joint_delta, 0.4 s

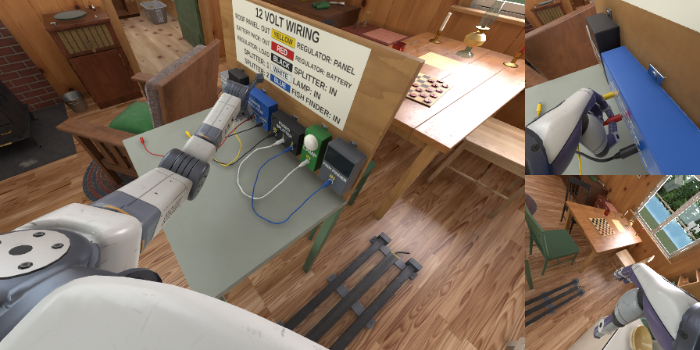R joints 11 117 22 87 115 -85 7, 426 -486 561, 0 0 -100, 100 0 0, 96, tips 15 -12 123, 21 106 124, 4 106 125, -13 107 122, -28 104 102. L joints 53 18 -12 46 8 -63 66, 779 379 74, 29 -34 -89, -52 -84 15, 0, tips 17 -35 105, 19 -57 107, 7 -45 63, -10 -43 55, -22 -42 51. Torso joints 713. Base. Head 24 50. Camera 118 34 620, 58 26 -77, 41 -91 0

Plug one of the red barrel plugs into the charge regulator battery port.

R494500500495501503496500 L520487493466495516502499t504482491i504518487m500500500r500500500l501501501 B500500500 E500500
